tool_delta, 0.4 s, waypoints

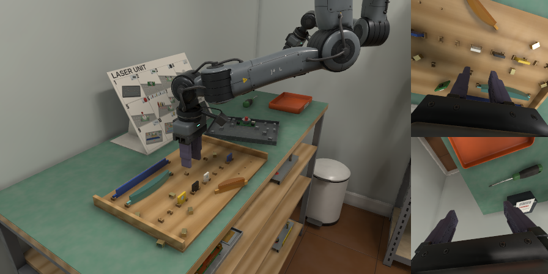R 386 296 1473, -36 88 31, -65 0 -76, 94. L -41 418 718, 0 100 0, -50 0 -87, 39. Base. Camera 499, 0 44 90, 100 0 0

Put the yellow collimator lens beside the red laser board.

R500500500 L532599510500499506500 B500500500
